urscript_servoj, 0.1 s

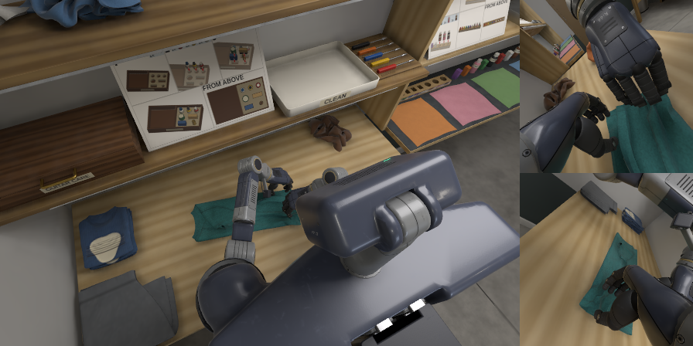R joints 1 -3 4 109 36 -96 -72, 344 -120 72, 0 -1 -100, 27 96 0, 40, tips 15 19 124, 21 74 125, 4 74 125, -12 75 122, -28 77 109. L joints -21 37 -11 60 41 -82 -68, 462 -105 67, -1 0 -100, 12 99 0, 40, tips 15 -19 124, 21 -74 125, 4 -74 125, -13 -75 122, -28 -77 109. Torso joints 676. Base. Camera -21 196 1063, 50 -22 -84, -42 -91 -1
servoj([0.0212, -0.0590, 0.0639, 1.9098, 0.6342, -1.6778, -1.2556]) # right
rq_move(148) # right
set_thumb([0.015, 0.019, 0.124]) # right
set_index([0.021, 0.074, 0.125]) # right
set_middle([0.004, 0.074, 0.125]) # right
set_ring([-0.012, 0.075, 0.122]) # right
set_little([-0.028, 0.077, 0.109]) # right
servoj([-0.3581, 0.6392, -0.1907, 1.0458, 0.7106, -1.4237, -1.1827]) # left
rq_move(148) # left
set_thumb([0.015, -0.019, 0.124]) # left
set_index([0.021, -0.074, 0.125]) # left
set_middle([0.004, -0.074, 0.125]) # left
set_ring([-0.013, -0.075, 0.122]) # left
set_little([-0.028, -0.077, 0.109]) # left
set_torso([0.676])
set_base([0.000, 0.000, 0.0000])

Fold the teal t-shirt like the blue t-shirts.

servoj([0.0123, -0.0582, 0.0569, 1.8538, 0.6375, -1.6570, -1.3192]) # right
set_thumb([0.015, 0.018, 0.124]) # right
set_middle([0.004, 0.074, 0.126]) # right
set_little([-0.027, 0.077, 0.109]) # right
servoj([-0.4052, 0.6914, -0.2016, 0.9167, 0.7365, -1.3657, -1.2452]) # left
rq_move(147) # left
set_middle([0.004, -0.075, 0.125]) # left
set_ring([-0.013, -0.074, 0.122]) # left
